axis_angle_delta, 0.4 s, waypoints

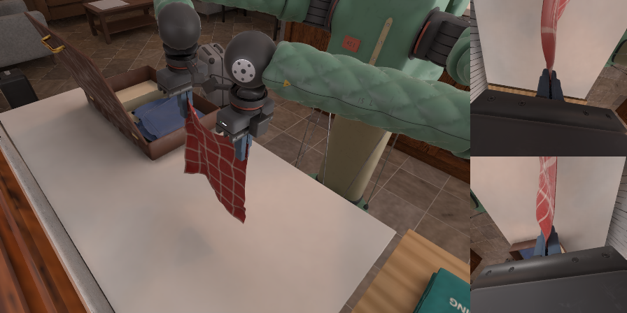R 812 -125 340, 0 -6 -100, 100 0 0, 2. L 817 80 337, 0 -5 -100, -100 0 0, 2. Base. Camera 1145 394 736, -52 -53 -67, -72 69 1

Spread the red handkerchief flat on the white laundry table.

right position: 3.2 -0.1 -3.7; rotation: 0.17 -0.96 -0.24 0.2; gripper: 0.0
left position: 3.1 0.0 -3.6; rotation: 0.59 -0.77 0.26 0.6; gripper: 0.1
